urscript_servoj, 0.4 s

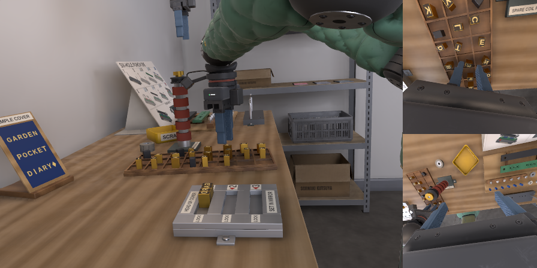R joints 129 42 -105 92 -62 100 -131, 766 -233 329, 0 0 -100, 0 -100 0, 110. L joints 109 38 -101 118 103 -84 -123, 643 63 61, 0 1 -100, -37 -93 -1, 29. Torso joints 480. Camera 610 861 234, 11 -97 -20, -99 -10 -7
servoj([2.2471, 0.7335, -1.8387, 1.6107, -1.0774, 1.7462, -2.2872]) # right
rq_move(0) # right
servoj([1.8990, 0.6560, -1.7549, 2.0660, 1.7959, -1.4707, -2.1452]) # left
rq_move(188) # left
set_torso([0.480])

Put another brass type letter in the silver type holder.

servoj([1.8922, 0.6593, -1.7549, 2.0704, 1.7876, -1.4612, -2.1456]) # left
